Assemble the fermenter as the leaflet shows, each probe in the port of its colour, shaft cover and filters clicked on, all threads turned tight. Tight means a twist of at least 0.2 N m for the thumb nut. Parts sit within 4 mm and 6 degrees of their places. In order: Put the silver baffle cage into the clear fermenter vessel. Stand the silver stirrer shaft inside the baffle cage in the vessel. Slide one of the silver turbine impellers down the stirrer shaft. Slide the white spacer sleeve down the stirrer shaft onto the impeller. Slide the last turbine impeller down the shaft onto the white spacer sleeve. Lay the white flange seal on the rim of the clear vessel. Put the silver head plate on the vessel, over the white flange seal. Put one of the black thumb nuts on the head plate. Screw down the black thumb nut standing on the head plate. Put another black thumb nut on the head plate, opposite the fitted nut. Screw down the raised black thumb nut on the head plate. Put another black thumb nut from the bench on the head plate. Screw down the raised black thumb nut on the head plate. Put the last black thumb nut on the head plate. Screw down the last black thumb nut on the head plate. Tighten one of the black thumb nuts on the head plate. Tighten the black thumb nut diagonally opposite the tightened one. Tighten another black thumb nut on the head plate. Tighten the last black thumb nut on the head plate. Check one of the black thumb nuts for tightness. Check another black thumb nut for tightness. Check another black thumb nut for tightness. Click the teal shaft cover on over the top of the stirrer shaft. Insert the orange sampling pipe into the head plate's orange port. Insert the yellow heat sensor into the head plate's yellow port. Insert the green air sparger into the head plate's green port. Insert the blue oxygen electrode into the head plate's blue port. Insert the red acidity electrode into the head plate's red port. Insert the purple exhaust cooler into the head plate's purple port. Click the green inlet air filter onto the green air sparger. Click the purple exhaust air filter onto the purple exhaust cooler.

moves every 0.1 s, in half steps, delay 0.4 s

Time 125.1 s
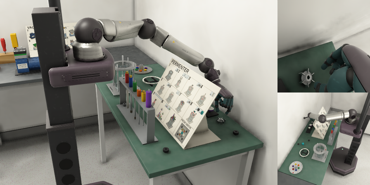C526 R602661534489597477580495440017t515524625i515570626m507543574r490540566l479540559e508570581

hold
hold
hold
hold
hold
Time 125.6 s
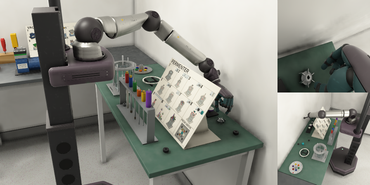C526 R602661534489597477580495440017t515524625i515570626m507543574r490540566l479540559e513561577

hold
hold
hold
hold
hold
Re505498497
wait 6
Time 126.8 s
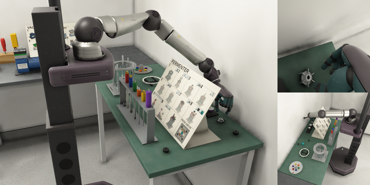C526 R602661534490597477580495440017t515524625i515570626m507543574r490540566l479540559e514560576

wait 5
R498498499
hold
hold
hold
R498500499
Re503502497
Re504500495
Re505500494
Re505498491
Re506496489
Re505496488
Re505496488
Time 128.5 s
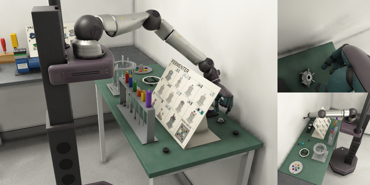C526 R603661535490597477580495441017t515524625i515570626m507543574r490540566l479540559e514560576

R498498496e503496490
Re502496491
hold
hold
hold
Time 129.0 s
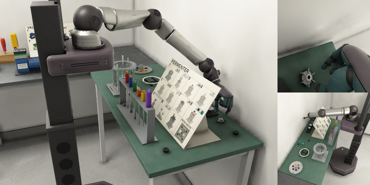C526 R602661535489597478580495440017t515524625i515570626m507543574r490540566l479540559e514559574

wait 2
Re512488489
Re519474480
Re526464472
Re531464466
Re530464463
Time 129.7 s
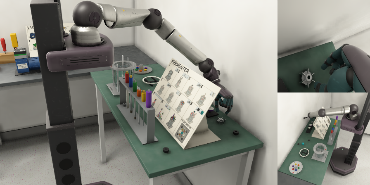C526 R602661534489597478580495440017t515524625i515570626m507543574r490540566l479540559e515558573

Re530466460
Re530468457
Re530470454
Re529472452
Re529478452
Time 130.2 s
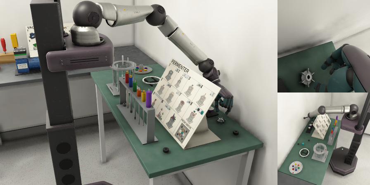C526 R602661534489597477580495440017t515524625i515570626m507543574r490540566l479540559e519552569

hold
hold
hold
hold
hold
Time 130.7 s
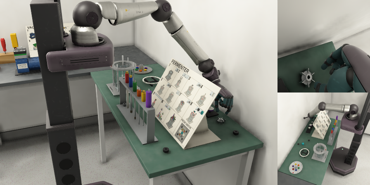C526 R602661534489597477580495440017t515524625i515570626m507543574r490540566l479540559e525546561

R498498499
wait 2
R498516499
R498532499
R497548497
R498552499
R497548497
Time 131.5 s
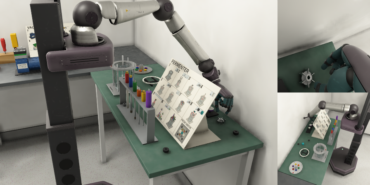C526 R602661535489597478580495440017t515524625i515570626m507543574r490540566l479540559e526545558

R497540497
R497526497
R498514499
hold
hold
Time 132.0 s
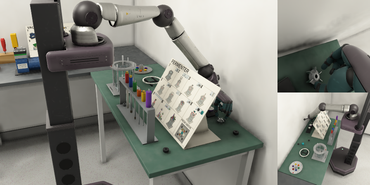C526 R602669535489597477580495440017t515524625i515570626m507543574r490540566l479540559e526553557

hold
Rt500506500i500494500
hold
Rt500501500i500494500
Rt501508498i501492498m500500499r500500499
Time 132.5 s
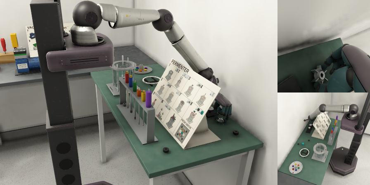C526 R602673535489597478580495440017t515524625i515570626m507543574r490540566l479540559e526556557

Rm500500498r500501498l500500499
Rt501511498i502491498m500500497l500500498
Rr500501498
Ri501493498m500500498r500500498
Rt502507498i501492497m500500498l501500499
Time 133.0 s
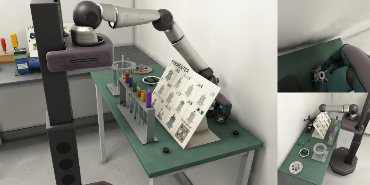C526 R602673535490597478580495440012t515527625i515565626m507543574r490540566l479540559e526556557

Rt502508498i501490497r500500498l501500498
Rt502509497m500500498
Rt502510497i502488497r500501498
R497500497t502511497i502487496m500500498
R497496497t502512496i502486495r500501498l500501499
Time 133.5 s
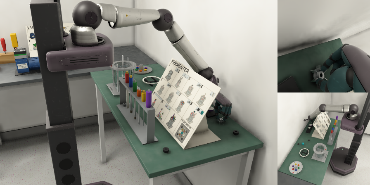C526 R603672535489597478580495440005t514532624i516562625m507543570r490541563l479540557e526556557

R498492499t502514496i502485495m500501498
R498486499t502515495i503484494r499500498l500501498
R498478499t502516495i503483494m500501498
R498476499t502517494i503482493m500500498r500501498l500500498
R497480497t502518494m500500497r500501498l500501498
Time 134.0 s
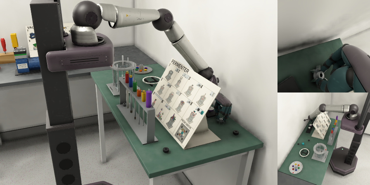C526 R602672535489597478580495440005t515533624i515562625m507544568r490542560l479540555e526556557

Rt502517494r500501498
Ri503483494
Rt502516495m500500499r500501499
R498498499i503484494
Rt502515495
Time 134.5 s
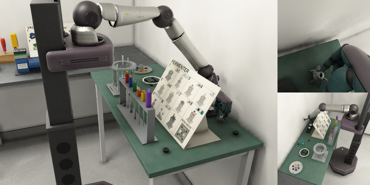C526 R602669535490597478580495440006t515532624i515562625m507545564r490542557l478541552e526553558

R498494499t502514496i502485495
R498474499
R498448499l500500499
R498410499i502486495
R498380499t501513496i502487495
